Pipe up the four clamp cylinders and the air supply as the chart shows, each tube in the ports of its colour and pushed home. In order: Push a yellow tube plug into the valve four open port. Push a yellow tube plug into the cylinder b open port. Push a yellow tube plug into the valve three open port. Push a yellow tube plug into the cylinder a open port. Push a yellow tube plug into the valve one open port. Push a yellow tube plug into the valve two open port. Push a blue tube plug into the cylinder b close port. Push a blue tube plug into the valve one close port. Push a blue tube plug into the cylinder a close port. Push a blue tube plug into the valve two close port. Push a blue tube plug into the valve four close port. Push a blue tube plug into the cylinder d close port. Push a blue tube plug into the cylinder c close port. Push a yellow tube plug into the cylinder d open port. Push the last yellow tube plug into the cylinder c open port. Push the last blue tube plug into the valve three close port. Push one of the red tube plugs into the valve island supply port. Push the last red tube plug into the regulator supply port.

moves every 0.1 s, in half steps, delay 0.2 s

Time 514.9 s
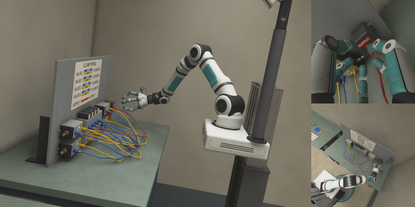C511 R471601754406532506531593481044t500466647i527491647m517522646r484523647l473491647e567505697

R515462396486506485500t500503500
R510466392482512480500t500503500
R507468390481516476500t500503500
R505470391481520476500
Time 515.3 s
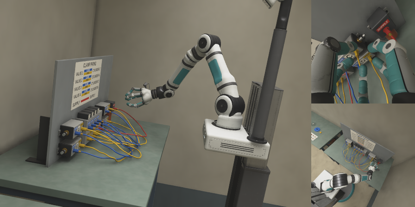C511 R474594732411544508540586469041t500470647i527491647m517522647r484523647l473491647e574491680

R505472391484522478500
R504472391484524479500
R502472392484524479500
R500474392485526481500
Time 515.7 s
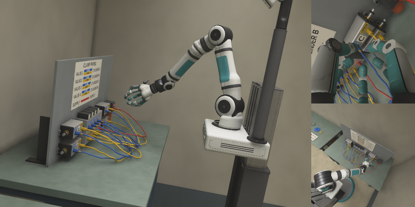C511 R475588709421559516546574451040t500472647i527491647m517522647r484523647l473491647e583481659

R500474392486528485500
R499478390488528487500
R499480388488528487500
R497482389491528488500
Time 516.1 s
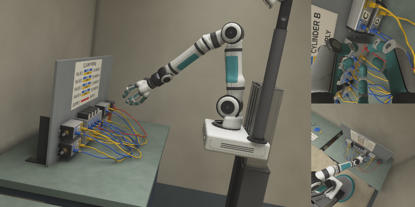C511 R475583689431569524542565437040t500472647i527491647m517522647r484523647l473491647e594478648

R497482389492528492500
R497480389492528494500
R497478391495526495500
R499480390496524495500
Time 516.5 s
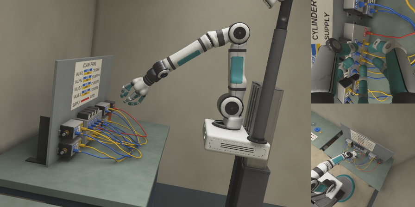C511 R474579664442574533531558425040t500472647i527491647m517522647r484523647l473491647e596478644

R497482391497520497500
R495482391498514499500
R497484405
R499486428496496501500
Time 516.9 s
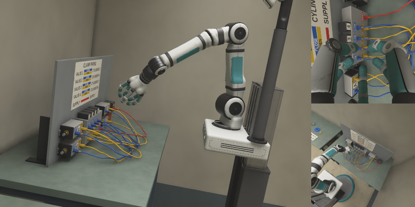C511 R473575637449576541520556420040t500472647i527491647m517522647r484523647l473491647e591479641

R502490460497492503500
R501494487
R502498499
hold
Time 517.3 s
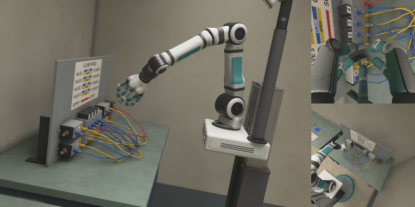C511 R473573629447576538522556420040t500472647i527491647m517522647r484523647l473491647e590479639

hold
hold
hold
R502498506
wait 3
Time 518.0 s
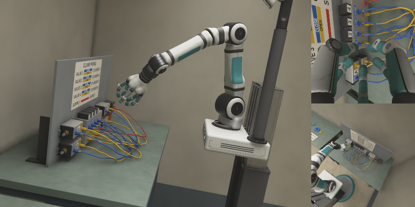C511 R473573630447576538522556420040t500472647i527491647m517522647r484523647l473491647e591479639

hold
hold
hold
hold
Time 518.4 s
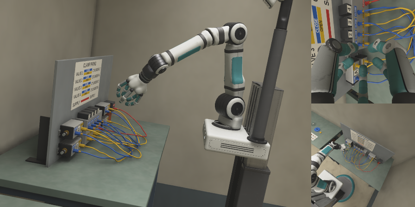C511 R473573630447576538522556420040t500472647i527491647m517522647r484523647l473491647e591479639

hold
hold
hold
hold
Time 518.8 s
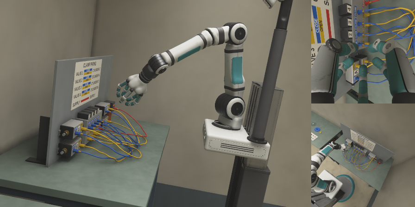C511 R473573630447576538522556420040t500472647i527491647m517522647r484523647l473491647e590479639

done
